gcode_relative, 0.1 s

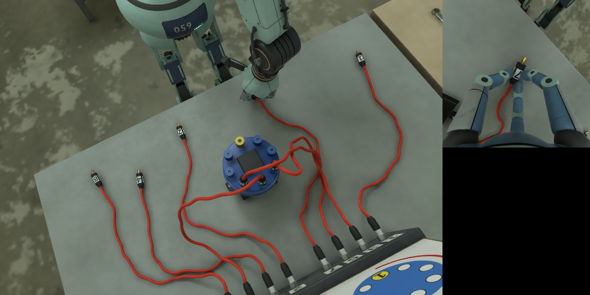R 393 61 42, -22 -8 -97, -18 98 -4, 14, tips 0 -14 149, 11 11 148, -11 11 148. Base. Camera 762 -129 784, -34 5 -94, 44 89 -11

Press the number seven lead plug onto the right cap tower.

G91 G1 X9.1 Y-1.2 Z14.8 A0.0 B-4.2 C1.6 S0.0
M100 (thumb) 0.0 1.6 -2.0
M100 (index) -1.9 -1.8 -1.4
M100 (middle) 2.2 -1.4 -1.9
